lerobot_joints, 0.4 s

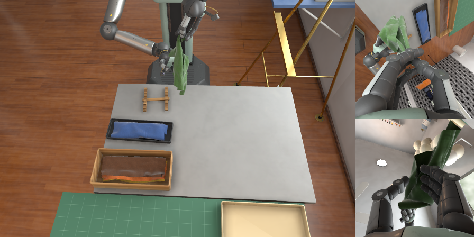R joints 55 22 -97 99 67 -29 -87, 662 33 957, 91 31 27, -15 87 -48, 22, tips 0 -20 145, 23 19 146, 0 19 146, -23 19 147. L joints 136 18 -118 62 -65 48 -62, 682 88 1184, 29 -40 -87, 80 -39 45, 0, tips 0 3 143, 23 8 143, 0 -9 150, -23 7 143. Torso joints 605. Base. Camera 1513 134 1870, -54 -6 -84, -5 100 -4
{"right_j1.pos": 55.4, "right_j2.pos": 22.4, "right_j3.pos": -97.5, "right_j4.pos": 99.0, "right_j5.pos": 67.4, "right_j6.pos": -29.2, "right_j7.pos": -86.9, "right_grip.pos": 17, "right_thumb_x.pos": 0.0, "right_thumb_y.pos": -20.5, "right_thumb_z.pos": 144.8, "right_index_x.pos": 23.0, "right_index_y.pos": 19.3, "right_index_z.pos": 146.4, "right_middle_x.pos": 0.0, "right_middle_y.pos": 19.2, "right_middle_z.pos": 146.4, "right_ring_x.pos": -23.0, "right_ring_y.pos": 19.2, "right_ring_z.pos": 146.8, "left_j1.pos": 135.8, "left_j2.pos": 17.9, "left_j3.pos": -117.6, "left_j4.pos": 62.0, "left_j5.pos": -64.7, "left_j6.pos": 47.6, "left_j7.pos": -62.4, "left_grip.pos": 0, "left_thumb_x.pos": 0.0, "left_thumb_y.pos": 3.4, "left_thumb_z.pos": 143.0, "left_index_x.pos": 23.0, "left_index_y.pos": 7.6, "left_index_z.pos": 142.8, "left_middle_x.pos": 0.0, "left_middle_y.pos": -9.4, "left_middle_z.pos": 149.8, "left_ring_x.pos": -23.0, "left_ring_y.pos": 6.8, "left_ring_z.pos": 143.0, "t1.pos": 605.5, "forward.pos": 0.0, "left.pos": 0.0, "turn_left.pos": 0.0}

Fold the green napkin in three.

{"right_j1.pos": 56.3, "right_j2.pos": 21.7, "right_j3.pos": -96.4, "right_j4.pos": 96.8, "right_j5.pos": 65.0, "right_j6.pos": -29.6, "right_j7.pos": -84.8, "right_grip.pos": 18, "right_thumb_x.pos": 0.0, "right_thumb_y.pos": -20.3, "right_thumb_z.pos": 144.8, "right_index_x.pos": 23.0, "right_index_y.pos": 18.3, "right_index_z.pos": 146.4, "right_middle_x.pos": 0.0, "right_middle_y.pos": 19.1, "right_middle_z.pos": 146.4, "right_ring_x.pos": -23.0, "right_ring_y.pos": 18.3, "right_ring_z.pos": 146.8, "left_j1.pos": 135.9, "left_j2.pos": 17.9, "left_j3.pos": -117.6, "left_j4.pos": 62.0, "left_j5.pos": -64.7, "left_j6.pos": 47.6, "left_j7.pos": -62.4, "left_grip.pos": 0, "left_thumb_x.pos": 0.0, "left_thumb_y.pos": -8.3, "left_thumb_z.pos": 137.1, "left_index_x.pos": 23.0, "left_index_y.pos": 7.9, "left_index_z.pos": 142.6, "left_middle_x.pos": 0.0, "left_middle_y.pos": 7.7, "left_middle_z.pos": 142.5, "left_ring_x.pos": -23.0, "left_ring_y.pos": 7.1, "left_ring_z.pos": 142.8, "t1.pos": 605.5, "forward.pos": 0.1, "left.pos": 0.2, "turn_left.pos": 0.0}
